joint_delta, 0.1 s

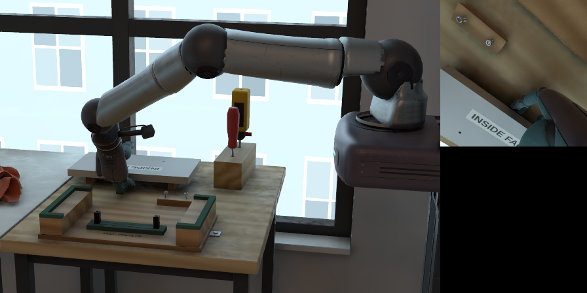R joints -15 84 -48 55 13 49 -93, 649 -233 62, -1 -97 -26, 0 26 -97, 83, tips 15 -2 124, 23 96 127, 6 95 125, -10 40 66, -21 39 59. Torso joints 748. Base. Camera 156 1413 596, 16 -95 -27, -99 -17 2

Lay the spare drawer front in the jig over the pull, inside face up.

R523502503492496491487479t500519501i500498500m500492500r500500497l501500497 B500500500
